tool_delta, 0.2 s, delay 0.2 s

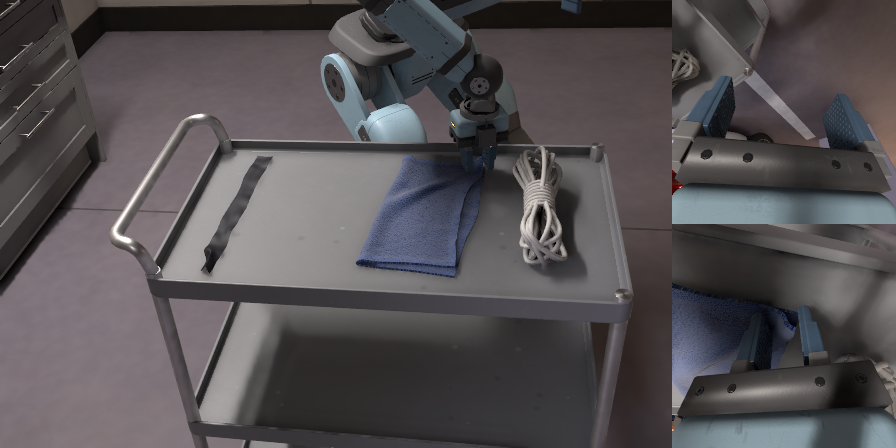R 201 805 1273, -1 100 0, 98 1 19, 30. L 425 566 1429, 0 100 0, 82 0 58, 94. Camera 1680, -5 59 81, 100 8 0

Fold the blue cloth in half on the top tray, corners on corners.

R498505479 L500500500
